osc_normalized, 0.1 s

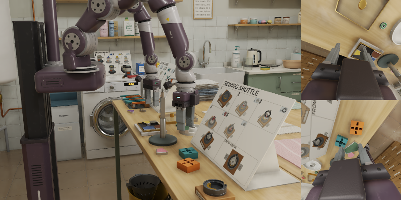R 411 -373 141, 0 -1 -100, -75 -66 1, 45. L 389 142 109, 0 -1 -100, 37 -93 1, 66. Base. Camera 109 -1363 461, 17 96 -22, 98 -18 -2

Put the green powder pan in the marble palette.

[0.053, 0.153, 0.050, -0.001, 0.001, 0.061, 0.25, 0.043, 0.166, 0.001, -0.002, 0.008, 0.070, -0.39, 0.000, 0.000, 0.000]
